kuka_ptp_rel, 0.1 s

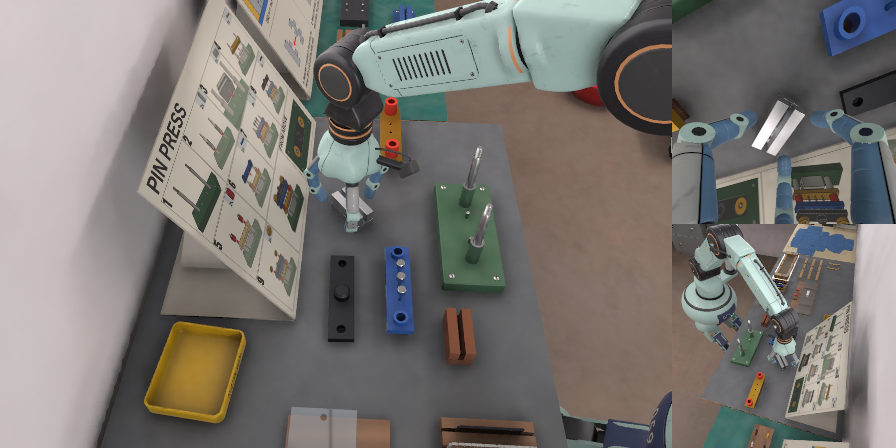R joints 12 35 75 3 58 -72, 562 -122 38, 1 0 -100, 52 86 1, 69, tips 0 -43 146, 36 22 146, -37 22 146. Torso joints 155. Base. Camera 356 408 689, 25 -58 -78, -92 -39 0

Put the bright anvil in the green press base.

PTP_REL {A1 -0.01, A2 0.29, A3 0.10, A4 0.01, A5 -0.39, A6 -0.02}
GRIP(69.5)
